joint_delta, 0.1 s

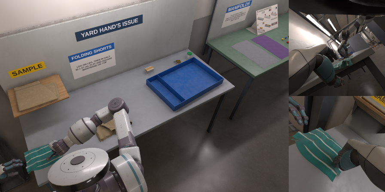R joints 117 23 -109 115 -141 72 -83, 650 102 841, 2 3 -100, 98 18 3, 0, tips 20 55 153, 30 64 155, 5 57 153. L joints 60 48 -28 61 145 -94 -98, 688 376 826, 2 -81 -59, -2 59 -81, 81, tips 21 -8 154, 30 -109 155, 6 -109 155. Torso joints 416. Base. Camera -345 8 2328, 57 -38 -73, -53 -85 2

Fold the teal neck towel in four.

R499500500500499500500500t506533484i498475488m502492495 L505489497484496485492501t500500500i500500500 B500500500
